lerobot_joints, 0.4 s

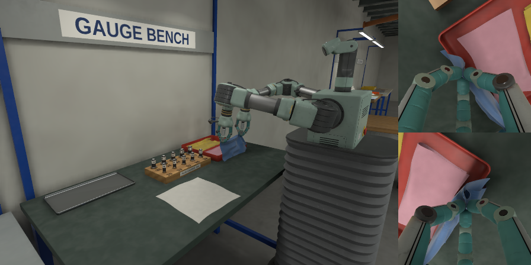R joints 102 22 -106 88 -113 90 39, 570 -95 975, 14 0 -99, -99 0 -14, 4, tips 0 -8 146, 8 7 147, -9 7 147. L joints 103 23 -108 89 -111 88 39, 569 101 976, 14 0 -99, 99 0 14, 4, tips 0 7 146, 9 -7 147, -8 -7 147. Torso joints 374. Base. Camera -192 1156 1372, 64 -72 -26, -75 -67 0
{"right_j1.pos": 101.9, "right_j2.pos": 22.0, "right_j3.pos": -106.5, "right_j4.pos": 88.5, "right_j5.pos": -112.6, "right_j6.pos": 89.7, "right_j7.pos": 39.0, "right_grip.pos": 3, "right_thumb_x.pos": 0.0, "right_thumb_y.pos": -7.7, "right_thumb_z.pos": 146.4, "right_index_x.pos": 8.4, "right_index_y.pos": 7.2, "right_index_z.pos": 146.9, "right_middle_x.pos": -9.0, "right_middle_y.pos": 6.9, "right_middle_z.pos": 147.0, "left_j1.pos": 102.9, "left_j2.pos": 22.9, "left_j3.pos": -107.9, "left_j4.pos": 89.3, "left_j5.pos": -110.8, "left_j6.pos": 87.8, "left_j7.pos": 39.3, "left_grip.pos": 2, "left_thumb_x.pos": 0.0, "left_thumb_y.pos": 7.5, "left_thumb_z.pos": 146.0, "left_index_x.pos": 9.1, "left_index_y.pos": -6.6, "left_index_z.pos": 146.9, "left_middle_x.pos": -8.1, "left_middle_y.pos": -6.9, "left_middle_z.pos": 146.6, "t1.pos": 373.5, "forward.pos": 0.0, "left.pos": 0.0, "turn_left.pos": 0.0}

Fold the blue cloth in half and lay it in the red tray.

{"right_j1.pos": 99.2, "right_j2.pos": 20.1, "right_j3.pos": -106.7, "right_j4.pos": 81.6, "right_j5.pos": -113.6, "right_j6.pos": 86.6, "right_j7.pos": 36.1, "right_grip.pos": 0, "right_thumb_x.pos": 0.0, "right_thumb_y.pos": -2.3, "right_thumb_z.pos": 143.6, "right_index_x.pos": 9.0, "right_index_y.pos": 4.7, "right_index_z.pos": 146.4, "right_middle_x.pos": -9.0, "right_middle_y.pos": 5.3, "right_middle_z.pos": 146.5, "left_j1.pos": 100.2, "left_j2.pos": 20.9, "left_j3.pos": -108.3, "left_j4.pos": 82.4, "left_j5.pos": -112.0, "left_j6.pos": 84.9, "left_j7.pos": 36.6, "left_grip.pos": 0, "left_thumb_x.pos": 0.0, "left_thumb_y.pos": 2.1, "left_thumb_z.pos": 143.4, "left_index_x.pos": 9.0, "left_index_y.pos": -5.0, "left_index_z.pos": 146.8, "left_middle_x.pos": -8.0, "left_middle_y.pos": -5.0, "left_middle_z.pos": 146.9, "t1.pos": 373.5, "forward.pos": 0.0, "left.pos": 0.0, "turn_left.pos": 0.0}
